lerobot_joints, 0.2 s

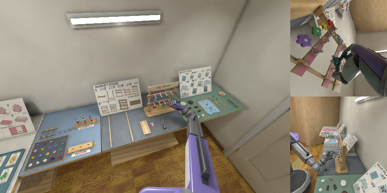R joints 19 67 202 117 -87 142, 797 -51 198, 87 25 42, -32 94 10, 2, tips 17 31 104, 18 63 105, 7 33 70, -8 29 64, -17 31 56. Torso joints 689. Base. Camera 56 172 877, 74 2 -67, 2 -100 0
{"j1.pos": 19.4, "j2.pos": 67.0, "j3.pos": 202.2, "j4.pos": 117.1, "j5.pos": -87.4, "j6.pos": 142.2, "grip.pos": 2, "thumb_x.pos": 17.4, "thumb_y.pos": 31.1, "thumb_z.pos": 104.5, "index_x.pos": 18.1, "index_y.pos": 62.5, "index_z.pos": 105.3, "middle_x.pos": 7.0, "middle_y.pos": 32.6, "middle_z.pos": 69.8, "ring_x.pos": -7.9, "ring_y.pos": 28.8, "ring_z.pos": 64.2, "little_x.pos": -16.6, "little_y.pos": 31.4, "little_z.pos": 55.8, "t1.pos": 688.8, "forward.pos": 0.0, "left.pos": 0.0, "turn_left.pos": 0.0}

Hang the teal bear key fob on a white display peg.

{"j1.pos": 19.3, "j2.pos": 67.0, "j3.pos": 203.2, "j4.pos": 118.3, "j5.pos": -87.1, "j6.pos": 144.1, "grip.pos": 0, "thumb_x.pos": 16.9, "thumb_y.pos": 35.8, "thumb_z.pos": 100.8, "index_x.pos": 19.3, "index_y.pos": 54.4, "index_z.pos": 101.3, "middle_x.pos": 7.0, "middle_y.pos": 32.7, "middle_z.pos": 69.4, "ring_x.pos": -8.2, "ring_y.pos": 28.7, "ring_z.pos": 63.4, "little_x.pos": -16.2, "little_y.pos": 31.2, "little_z.pos": 57.4, "t1.pos": 688.8, "forward.pos": 0.0, "left.pos": 0.0, "turn_left.pos": 0.0}
